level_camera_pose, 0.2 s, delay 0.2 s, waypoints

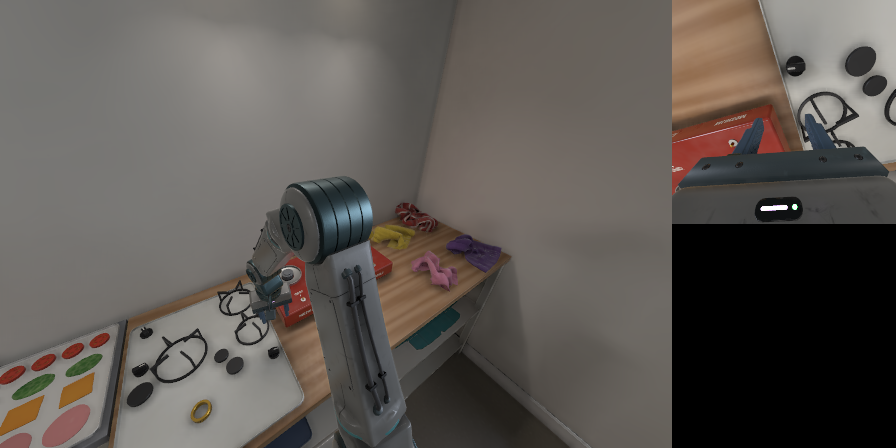R -191 609 460, -4 99 12, -93 1 -37, 59. Base. Camera 711, 0 51 86, 100 0 0
R452652365496599512407501463059 B500500500

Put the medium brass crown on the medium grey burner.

R444654354495599513407500464059 B500500501
